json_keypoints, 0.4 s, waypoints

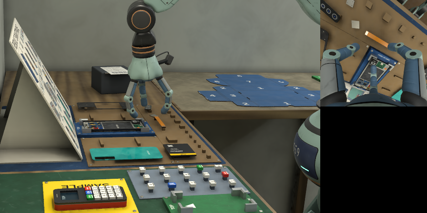R 467 -115 48, -12 -10 -99, -12 99 -9, 75, tips 0 -45 146, 39 23 146, -40 23 147. Base. Camera 622 1274 435, -13 -96 -26, -99 12 6
{"arm": {"points": [481.9, -102.8, 166.6, 472.5, -161.8, 52.2, 461.4, -68.0, 44.0], "thumb": [0.0, -45.1, 146.4], "index": [39.3, 22.9, 146.5], "middle": [-39.5, 22.7, 146.7]}, "base": [0.0, 0.0, 0.000]}

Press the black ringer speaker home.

{"arm": {"points": [481.5, -103.8, 164.5, 470.6, -163.4, 50.6, 459.3, -69.8, 42.0], "thumb": [0.0, -45.5, 146.1], "index": [39.1, 22.9, 146.6], "middle": [-38.9, 23.1, 146.5]}}
